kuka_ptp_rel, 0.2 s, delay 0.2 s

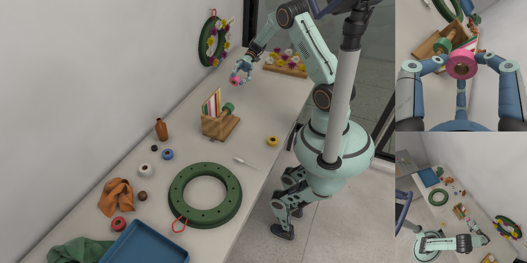R joints 32 38 97 58 95 -84, 441 -49 1049, 4 95 -32, 91 10 41, 49, tips 0 -32 146, 29 16 146, -28 17 146. Torso joints 285. Base. Camera -64 995 1805, 44 -57 -69, -84 -53 -9

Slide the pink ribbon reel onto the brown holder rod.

PTP_REL {A1 0.84, A2 7.19, A3 -2.92, A4 0.55, A5 2.56, A6 -3.86}
GRIP(34.8)
SET_index({index_x -0.1, index_y 1.1, index_z 0.0})
SET_middle({middle_x -1.3, middle_y -0.7, middle_z 0.1})
